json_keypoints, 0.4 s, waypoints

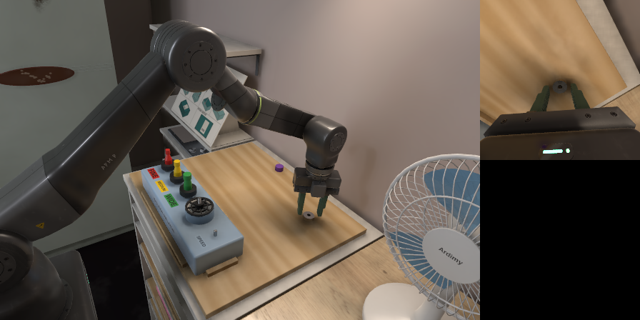R 720 -63 929, 0 0 -100, 81 -58 0, 42. Base. Camera 200 -486 1464, 48 71 -52, 85 -53 5
{"arm": {"points": [720.1, -63.1, 1048.7, 694.8, -45.4, 928.7, 745.1, -81.5, 928.7]}, "base": [0.0, 0.0, 0.000]}

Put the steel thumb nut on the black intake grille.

{"arm": {"points": [719.8, -63.2, 1030.6, 695.0, -45.5, 910.5, 745.1, -81.9, 910.8]}, "base": [0.3, -0.3, 0.000]}
